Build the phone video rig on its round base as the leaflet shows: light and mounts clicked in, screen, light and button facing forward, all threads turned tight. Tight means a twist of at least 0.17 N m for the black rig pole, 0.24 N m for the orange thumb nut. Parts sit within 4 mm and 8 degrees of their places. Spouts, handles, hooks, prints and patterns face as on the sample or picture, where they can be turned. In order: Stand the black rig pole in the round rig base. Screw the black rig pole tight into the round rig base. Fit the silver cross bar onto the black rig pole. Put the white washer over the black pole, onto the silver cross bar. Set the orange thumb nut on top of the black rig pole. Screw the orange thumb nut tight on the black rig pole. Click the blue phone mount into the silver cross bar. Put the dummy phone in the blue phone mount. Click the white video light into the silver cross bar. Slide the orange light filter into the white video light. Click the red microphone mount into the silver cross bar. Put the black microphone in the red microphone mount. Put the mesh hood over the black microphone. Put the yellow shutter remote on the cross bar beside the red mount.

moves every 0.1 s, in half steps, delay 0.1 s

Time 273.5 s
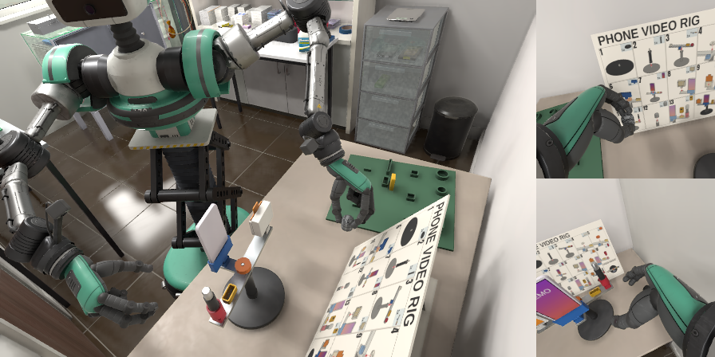C543 R429628319572564525533500406073t514503624i524590626m506591625r490540566l479539560e335600397 L524639356479589460411499546020t515472624i524437625m506436626r490457556l478458551e521556462

L415450439500534500500e502504472
L415452439498534500500
L415452439498534502500
L413454438500534502500
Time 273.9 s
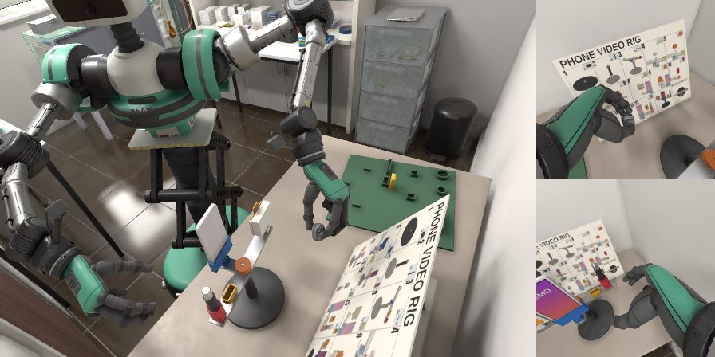C543 R429628318572564525533500406073t514503624i524590626m506591625r490540566l479539560e335600397 L506629344470589466424500565020t515472624i524438625m506436626r490457556l478458551e522559455

L417456441500532500500
L427460448500528500500e510556453
L438462454498524502500e494506454
L433460451498526502500e475452445
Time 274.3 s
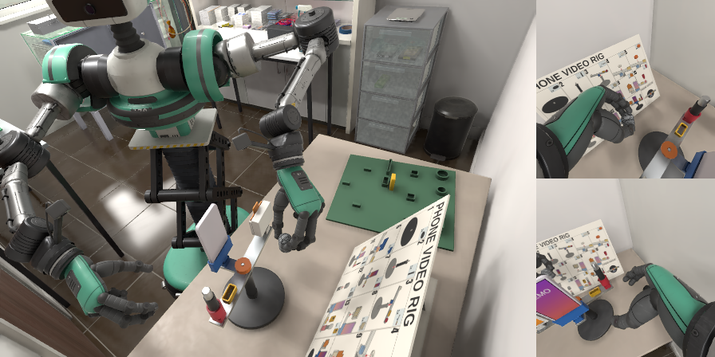C543 R429628318572564525533501406073t514503624i524590626m506591625r490540566l479539560e335600397 L491622334463589473439499579020t515472624i524438625m506436626r490457556l478458551e524567446

L419456442498530500500
L408456435498534500500
L404460432498534500500
L408466435498532502500
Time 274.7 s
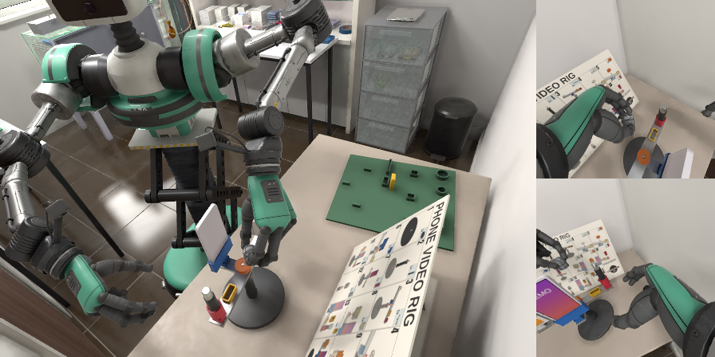C543 R429628319572564525533500406073t514503624i524590626m506591625r490540566l479539560e335600397 L473614322459589482458499591020t515472624i524438625m506436626r490457556l478458551e514554431

L415476441498530502500
L436492455498524502500
L457506470498518502500
L481508486498510500500
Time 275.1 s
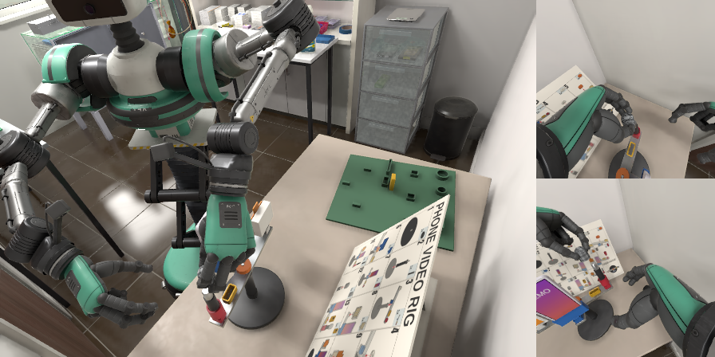C543 R429628318572564525533501406073t514503624i524590626m506591625r490540566l479539560e335600397 L459612313455589490475499597020t515472624i524438625m506436626r490457556l478458551e507554420

L493504494i500504499
Lt500490498i500503499m500506498
hold
hold
